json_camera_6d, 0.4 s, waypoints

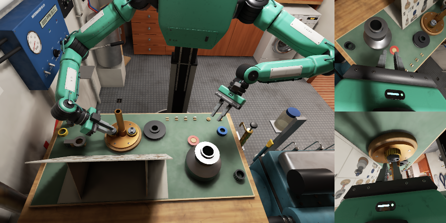R -258 84 826, 67 45 59, -6 -76 64, 16. L 209 20 776, -51 81 28, -68 -58 44, 22. Base. Camera 1685, 6 -65 -76
{"right": {"position": [-0.258, 0.084, 0.826], "rotation": [-0.736, 0.467, 0.490, -0.056, -0.763, 0.644], "gripper": 0.016}, "left": {"position": [0.209, 0.020, 0.776], "rotation": [-0.518, -0.035, -0.854, -0.684, -0.583, 0.439], "gripper": 0.022}, "base": [0.000, 0.000, 0.000]}

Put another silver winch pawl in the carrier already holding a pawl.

{"right": {"position": [-0.254, 0.034, 0.841], "rotation": [-0.736, 0.467, 0.489, -0.055, -0.763, 0.645], "gripper": 0.016}, "left": {"position": [0.209, 0.019, 0.776], "rotation": [-0.518, -0.036, -0.855, -0.683, -0.584, 0.438], "gripper": 0.022}, "base": [0.000, 0.000, 0.000]}
